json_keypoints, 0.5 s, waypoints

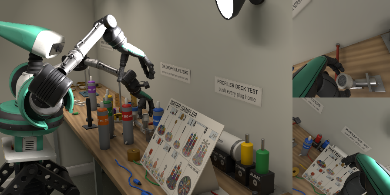R 354 -297 386, 0 0 -100, 100 0 0, 96, tips 15 -12 123, 21 106 124, 4 106 125, -13 107 122, -28 104 102. L 556 84 114, -8 -4 -100, -92 -39 8, 46, tips 15 -16 124, 23 -77 125, 6 -77 125, -10 -40 66, -22 -39 59. Base. Camera -139 -1523 623, 39 89 -23, 91 -41 -4
{"right": {"points": [354.4, -296.7, 506.2, 296.2, -296.8, 386.3, 412.2, -296.7, 386.1], "thumb": [14.9, -12.0, 123.1], "index": [21.1, 105.6, 124.2], "middle": [3.9, 106.3, 125.3], "ring": [-12.6, 106.7, 121.6], "little": [-28.2, 104.4, 102.2]}, "left": {"points": [564.8, 88.1, 234.1, 525.4, 71.1, 117.2, 586.1, 96.6, 111.7], "thumb": [15.4, -16.4, 124.4], "index": [23.4, -77.3, 125.0], "middle": [6.0, -77.4, 124.8], "ring": [-9.6, -40.3, 65.6], "little": [-21.5, -38.9, 59.2]}, "base": [0.0, 0.0, 0.000]}

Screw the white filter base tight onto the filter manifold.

{"right": {"points": [354.3, -296.6, 506.5, 296.1, -296.7, 386.6, 412.1, -296.6, 386.5]}, "left": {"points": [557.1, 93.3, 233.5, 553.0, 50.0, 116.9, 558.2, 115.2, 111.0], "thumb": [15.4, -16.2, 124.4], "index": [23.4, -77.9, 125.0], "middle": [6.0, -77.9, 124.7], "ring": [-9.7, -40.4, 65.5], "little": [-21.0, -39.2, 59.3]}}
